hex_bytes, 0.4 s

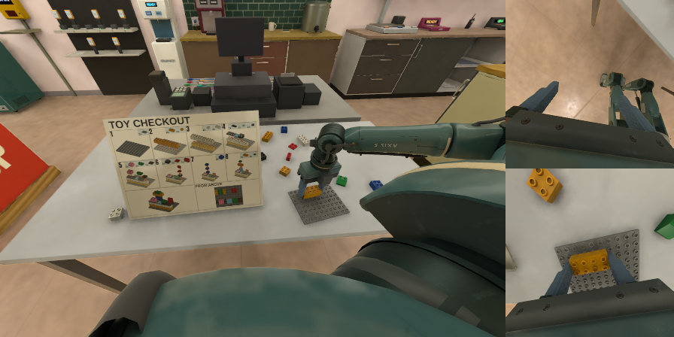R 195 464 367, -1 100 1, 96 1 27, 63. L -462 252 -70, 0 100 0, 88 0 48, 110. Base. Head -29 45. Camera 500, 0 70 71, 100 0 0

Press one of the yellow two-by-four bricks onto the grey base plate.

80C80382780080181D857800800800800800800000800800800800800
